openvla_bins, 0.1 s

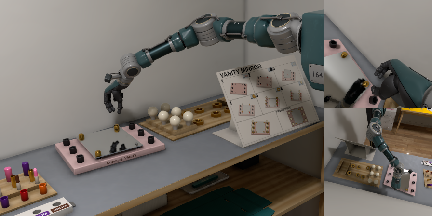R -191 8 1736, 8 94 34, -74 -17 65, 29, tips 15 25 124, 24 69 125, 6 69 125, -10 40 66, -22 39 60. Base. Camera 677, -7 -94 -32

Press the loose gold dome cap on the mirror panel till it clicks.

127 131 128 127 128 129 66 128 124 129 128 130 130 128 129 129 128 129 128 128 128 128 128 128 128
